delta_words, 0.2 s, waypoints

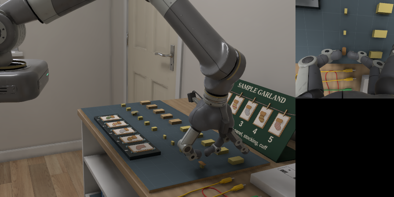R 160 382 809, -6 96 26, 91 -5 41, 12, tips 0 -19 158, 30 124 157, 0 17 160, -30 122 159. Base. Camera 427, 1 26 96, 100 -2 0

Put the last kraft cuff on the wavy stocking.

R right 3 down 12 near 3 tipright 1 open 1t500500500i500500500m500500500r500503497 B500500500
